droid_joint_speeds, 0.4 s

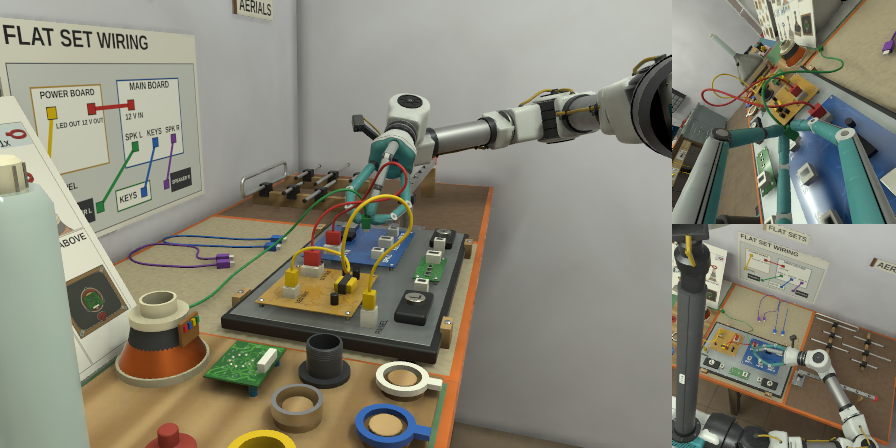R joints 84 72 -77 114 -37 51 -93, 523 -63 829, -3 92 -40, 23 -38 -89, 7, tips 0 -6 199, 14 8 203, -6 4 199. Torso joints 116. Base. Camera 315 671 1042, 32 -90 -29, -94 -34 1

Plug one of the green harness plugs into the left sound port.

[-0.03, -0.01, -0.01, 0.09, -0.06, -0.09, 0.05, 1.00, 0.000, 0.000, 0.000, 0.000, 0.000, 0.000, 0.000, 0.000, 0.000, 0.000, 0.000, 0.000, 0.000]
